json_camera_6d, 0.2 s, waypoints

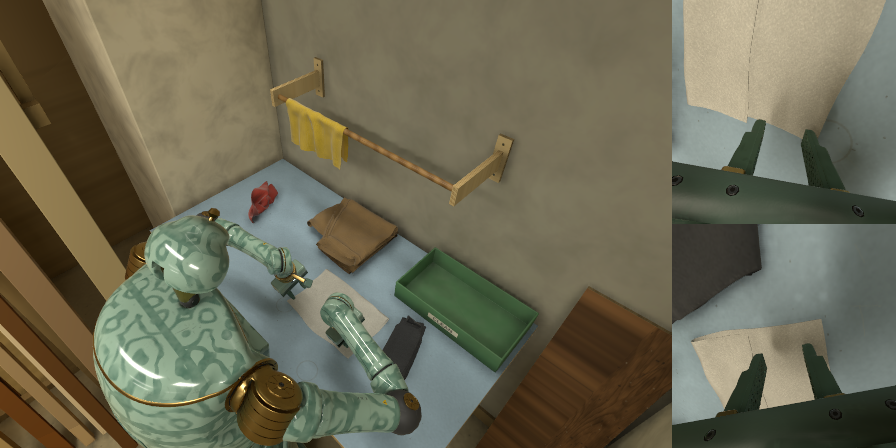R 46 347 1226, 20 57 80, -69 66 -30, 41. L -130 225 1356, 19 56 81, -68 67 -30, 41. Base. Camera 1158, -2 -71 -70
{"right": {"position": [0.046, 0.347, 1.226], "rotation": [0.697, 0.486, -0.528, -0.688, 0.661, -0.299], "gripper": 0.041}, "left": {"position": [-0.130, 0.225, 1.356], "rotation": [0.703, 0.496, -0.509, -0.685, 0.666, -0.297], "gripper": 0.041}, "base": [0.000, 0.000, 0.000]}

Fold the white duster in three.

{"right": {"position": [0.035, 0.358, 1.221], "rotation": [0.694, 0.488, -0.530, -0.711, 0.580, -0.397], "gripper": 0.041}, "left": {"position": [-0.139, 0.237, 1.349], "rotation": [0.701, 0.499, -0.509, -0.706, 0.586, -0.397], "gripper": 0.041}, "base": [0.000, 0.000, 0.000]}
